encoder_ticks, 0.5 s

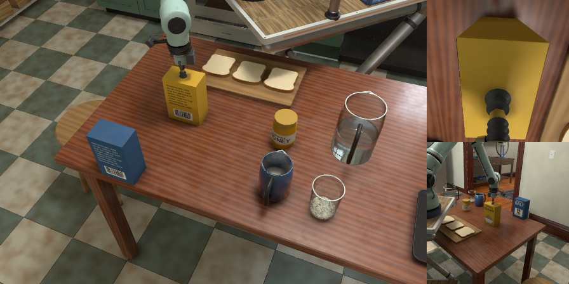R joints -58 43 -30 124 -130 -27 16, 642 244 168, -1 0 -100, -47 -88 1, 40. Camera 872 1164 924, -21 -63 -75, -93 37 -4
1391,2536,1704,3455,566,1744,2229,40

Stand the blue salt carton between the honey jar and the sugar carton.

1432,2483,1768,3472,622,1859,2154,40
